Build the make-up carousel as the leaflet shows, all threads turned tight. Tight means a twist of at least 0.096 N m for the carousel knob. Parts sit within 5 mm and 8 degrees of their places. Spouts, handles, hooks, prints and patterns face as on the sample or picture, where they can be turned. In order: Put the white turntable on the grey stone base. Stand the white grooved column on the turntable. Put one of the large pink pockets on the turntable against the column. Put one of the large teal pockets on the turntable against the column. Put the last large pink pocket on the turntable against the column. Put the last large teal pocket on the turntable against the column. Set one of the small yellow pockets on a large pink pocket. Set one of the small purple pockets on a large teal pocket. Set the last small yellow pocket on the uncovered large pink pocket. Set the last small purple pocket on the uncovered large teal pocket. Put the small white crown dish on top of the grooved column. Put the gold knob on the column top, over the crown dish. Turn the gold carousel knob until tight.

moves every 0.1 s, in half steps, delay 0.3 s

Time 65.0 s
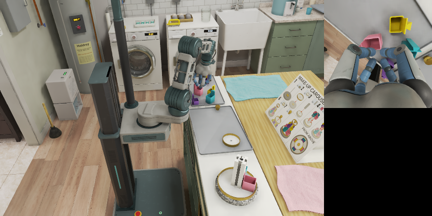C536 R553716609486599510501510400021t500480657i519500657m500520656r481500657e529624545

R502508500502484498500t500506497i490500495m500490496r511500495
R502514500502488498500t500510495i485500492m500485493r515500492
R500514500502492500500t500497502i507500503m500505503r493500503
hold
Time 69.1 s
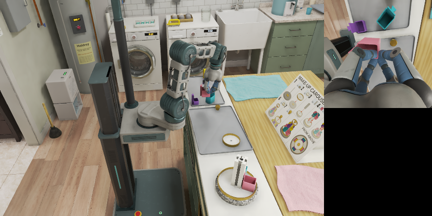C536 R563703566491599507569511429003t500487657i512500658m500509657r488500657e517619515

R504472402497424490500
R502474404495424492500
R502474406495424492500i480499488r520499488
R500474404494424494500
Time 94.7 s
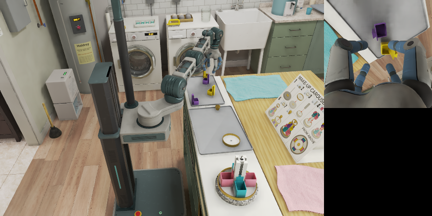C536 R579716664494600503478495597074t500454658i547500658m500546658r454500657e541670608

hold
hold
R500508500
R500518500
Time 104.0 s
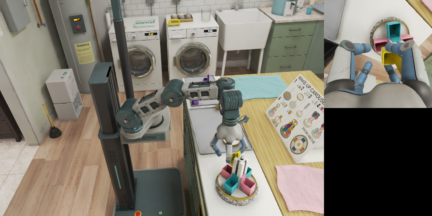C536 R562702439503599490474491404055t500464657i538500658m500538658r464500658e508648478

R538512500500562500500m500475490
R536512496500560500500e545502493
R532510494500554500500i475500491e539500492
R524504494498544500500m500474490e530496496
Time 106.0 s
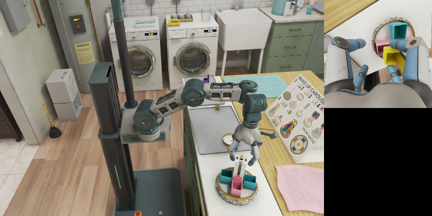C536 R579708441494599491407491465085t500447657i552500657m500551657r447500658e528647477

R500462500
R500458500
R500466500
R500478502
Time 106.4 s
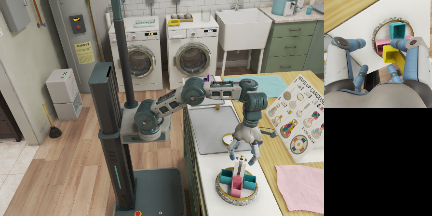C536 R579706441494599491407491465087t500447657i553500658m500553657r447500658e528645477

hold
R500496500
hold
hold
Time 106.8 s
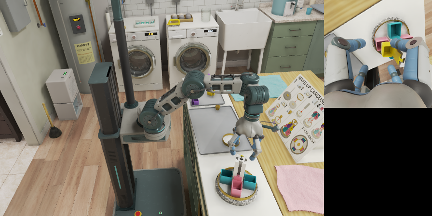C536 R579699441494599492407491465087t500447657i553500658m500553657r447500658e528638478

hold
R504500504
R511500511500498500500
R523500523500494500500
R534502538498488500500
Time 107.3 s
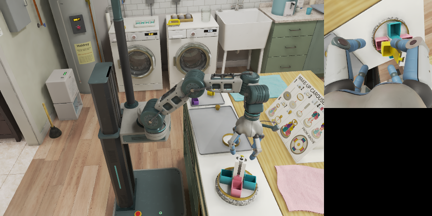C536 R579698441494599491407491465087t500447657i553500658m500553657r447500658e528637478

R543502551496484500500
R552500565496482502500
R561500580496480502500
R568502597496476500500
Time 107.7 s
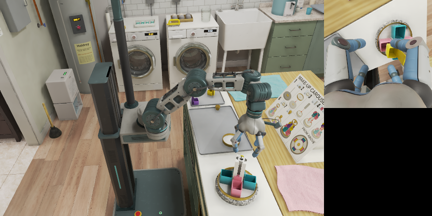C536 R583698446494599491408491461087t500447657i553500658m500553657r447500658e531637481

R567502611496472500500
R568502627494470500500
R567502643494466500500e546502589
R562500656494464500500
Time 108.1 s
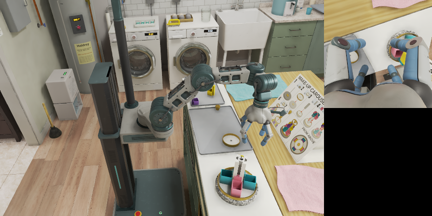C536 R596699463495599487415489448087t500447657i553500658m500553657r447500658e539637491

R553500668494464500500
R544502681494462500500
R532502692492460497500
R517500698492458497500
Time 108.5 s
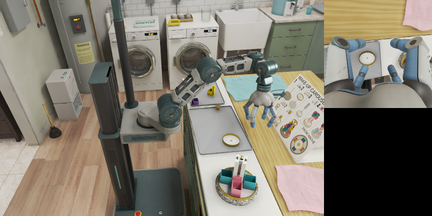C536 R610699492499598482431486429087t500447657i553500658m500553657r447500658e548637510

R501500702494458498500
R487500704494458498500
R471500703494458496500
R455500700494458496500
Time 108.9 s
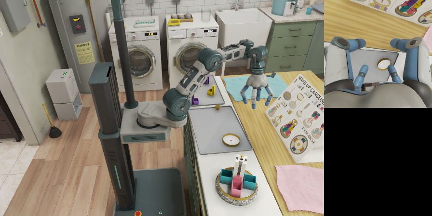C536 R617699533506597478454483413087t500447657i553500658m500553657r447500658e552636536

R442500691494460496500
R430500680494460496500
R421500667494462496500
R414498653496464496500
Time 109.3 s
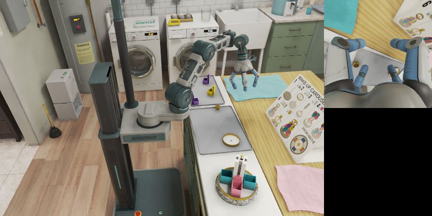C536 R612700576515596476483479404087t500447657i553500658m500553657r447500658e547636563

R411498641496466496500
R408498624496468496500e431496570
R411498608496472496500e430494558
R416498591498474496500
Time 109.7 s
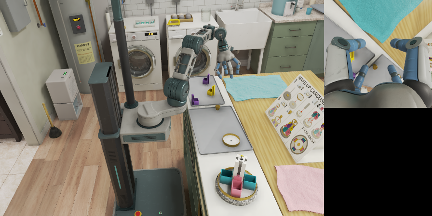C536 R596700613525594478510475404087t500447657i553500658m500553657r447500658e535637585

R423500577498478496500
R434500562498482498500
R445500549498486498500
R458498535500488498500
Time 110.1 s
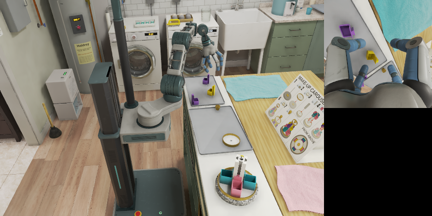C536 R577699637532593482530472409087t500447657i553500658m500553657r447500658e520636598

R471498522500492498500
R485500509500496500500
R496500504
hold
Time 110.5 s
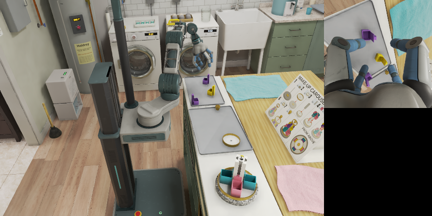C536 R564699648536592485539470413087t500447657i553500658m500553657r447500658e511636605

hold
hold
R500506500t500509500i490500500m500491500r510500500e500494494
R500512500t500512500i488500500m500488500r512500500e501492488
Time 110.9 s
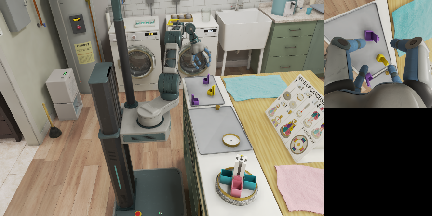C536 R563699650536592485541470414087t500447657i553500658m500553657r447500658e510636605

R500522498t500512500i488500500m500488500r512500500e505494484
R500532498t500512500i488500500m500488500r513500500e511498483
R500538498t500512500i488500500m500488500r513500500
R500540500t500512500i487500500m500488500r513500500
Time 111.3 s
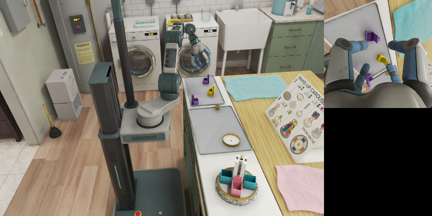C536 R562701650536592485541470414070t500456657i544500658m500545657r455500658e510635604

R500540500t500512500i487500500m500488500r513500500
R500538500t500505500i492500500m500489500r506500500
R500530500t500505500i494500500m500495500r506500500
R500524500t500501499i498500499m500499499r502500499
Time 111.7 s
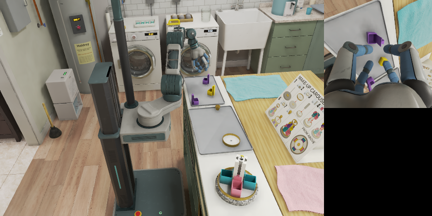C536 R562709650536592485541470414041t500471658i530500658m500531658r470500658e513636601

R500516500t500506497i491500496m500493496r510500496
R500510500t500501500i499500500m500499500r501500500
Rt500506498i490500496m500490496r510500496
R500500500t500512495i482500491m500482491r518500491
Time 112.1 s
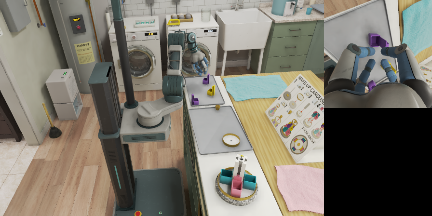C536 R562716650536592485541470414028t500477657i523500657m500524657r477500657e514638600

Rt500516491i475500485m500476486r524500485
Rt500494503i509500504m500508504r491500504
R500500500m500510506
R500508500
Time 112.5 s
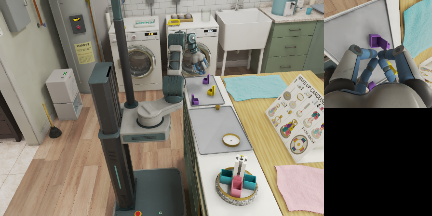C536 R562717650536592485541470414005t500487653i510500652m500511652r490500652e515638600

R500516500
R500532498i502500501m500502501r498500501
R500544498
R500546500
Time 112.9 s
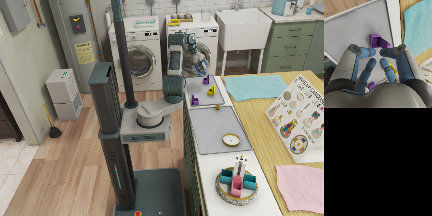C536 R562718650536592485541470414022t500479657i520500657m500520657r480500657e515638600

R500544500
R500538500
R500530498t500504500i496500500m500495500r504500500
R500518500
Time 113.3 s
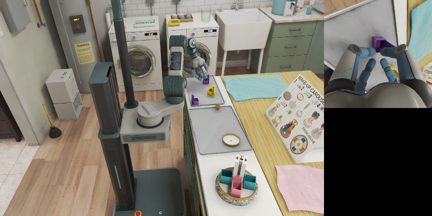C536 R562727650536592485541470414023t500479657i521500657m500521657r479500657e516641600

R500510500t500504500i496500500m500495500r505500500
Rt500504500i495500500m500495500r505500500
Rt500504500m500495500r505500500
Rt500505500i495500500m500495500r505500500
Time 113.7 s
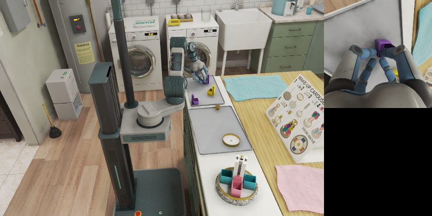C536 R562732650536592485541470414016t500482657i518500657m500517657r482500657e517644601

Rt500499500i500500499m500499500r505500500
Ri500500499r505500500
Rr505500500
Rt500501500m500498499
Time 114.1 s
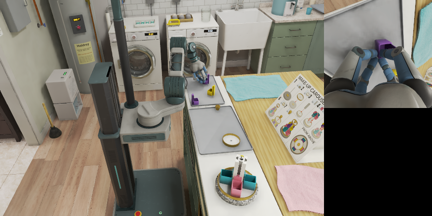C536 R562733650536592485541470414009t500486658i515500658m500514658r487500657e517644601

Rt500505498i492500497m500491496r507500496
Rt500509496i486500493m500485492r512500492
Rt500509495i486500492m500485491r513500491
R500492500i487500493m500485492
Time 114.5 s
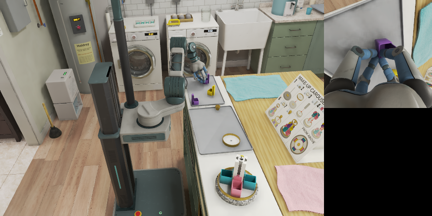C536 R562733650536592485541470414010t500485658i516500657m500514658r491500658e517644601

R500482498r513500492
R499468492
R499456482
R498448462
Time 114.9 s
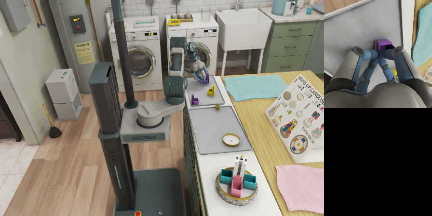C536 R563732650536592485541470414005t500487656i514500656m500511657r491500657e517643601

R498444442
R497444418
R498446404500502502500t500508496i486500492m500484491r515500491
R497452392t500509495i484500491m500482489r517500489
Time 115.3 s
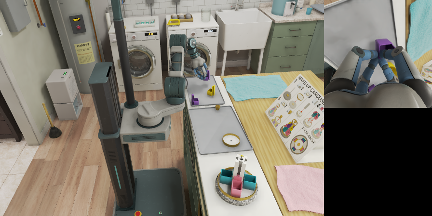C536 R562722644536592485541470414005t500487656i514500656m500511657r491500657e517638596

R497458386498504502500
R496462381m500482490r517500490
R496464381
R496466379498504502500
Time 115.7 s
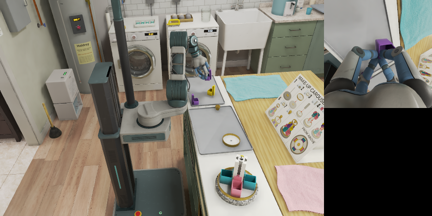C536 R562711623536592486541471413005t500487656i513500656m500511657r491500657e517627575

R496470377
R496472377498504502500
R496472375498506502500
R496474375
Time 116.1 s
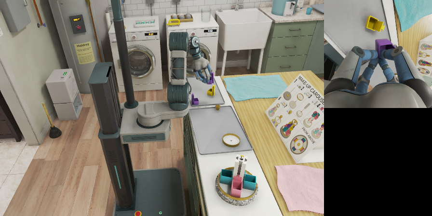C536 R561704597535592485539471413005t500487656i513500656m500511657r491500657e516619551

R498476378498504502500
R496478375498504502500
R496478375498504502500
R496480375498504502500
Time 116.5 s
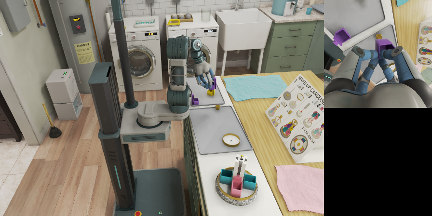C536 R560698570534593484537471412005t500487656i513500656m500511657r491500657e513617525

R496480375498504502500
R496482375496504502500
R496482373e445510424
R496482375498504500500
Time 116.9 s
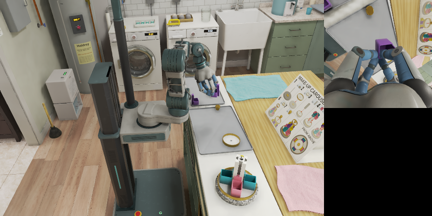C536 R559693544533593483535471411005t500487656i513500656m500511657r491500657e508620501

R496482373
R498484376
R496486375
R496486375
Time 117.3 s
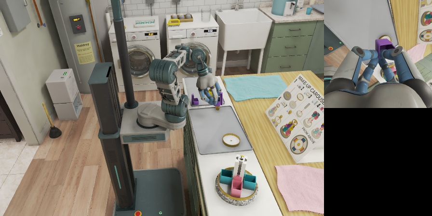C536 R558690517532593482533471410005t500487656i513500656m500511657r491500657e496624483

R496486375
R498488376
R496488375
R496490373
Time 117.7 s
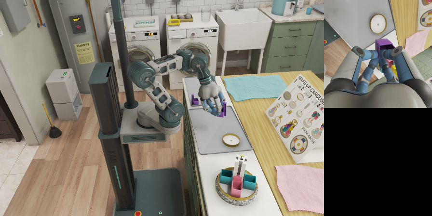C536 R557687490532593481533470410005t500487656i513500656m500511657r491500657e473626483

R496492375e523472512
R498492376
R498494376
R498498384
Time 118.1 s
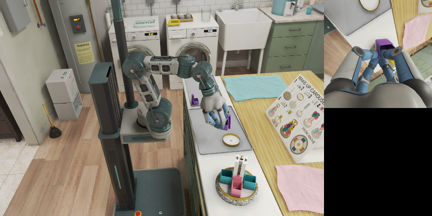C536 R556684463531593481533471410005t500487656i513500656m500511657r491500657e466621496

R497502396
R497506420
R500508444
R500506466498502500500
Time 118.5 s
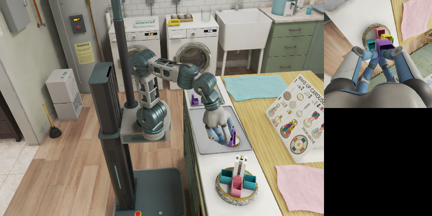C536 R555684434532593482533471410005t500487656i513500656m500511657r491500657e477617490

R499506480
hold
hold
hold
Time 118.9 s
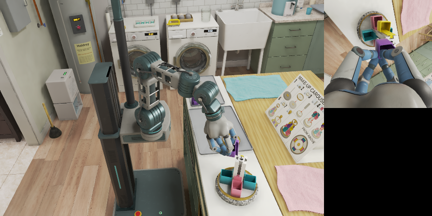C536 R555685425532593481533470410005t500487656i513500656m500511657r491500657e481617485

hold
hold
R506504500497498510500
R508506499497496518500
R508508501497498514500
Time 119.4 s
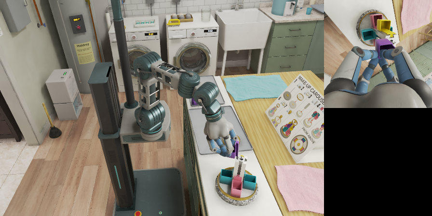C536 R555685425532593481533470410005t500487656i513500656m500511657r491500657e481617485

R502508500
R498506500
R500508500
R502514500
